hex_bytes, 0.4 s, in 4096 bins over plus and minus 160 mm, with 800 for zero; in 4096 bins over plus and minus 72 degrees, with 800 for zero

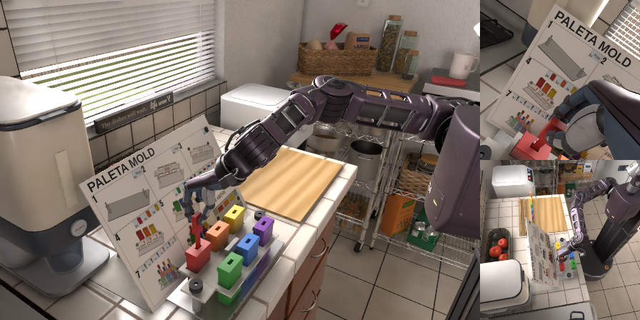R -71 460 591, -11 98 -16, -87 -2 49, 7, tips 12 29 104, 19 49 105, 6 49 105, -9 35 47, -18 35 43. Base. Camera 643, 2 48 88, 100 -3 0

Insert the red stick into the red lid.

7A97FE99D800800800FFF800800800800800800800800800800800800800800800800800800
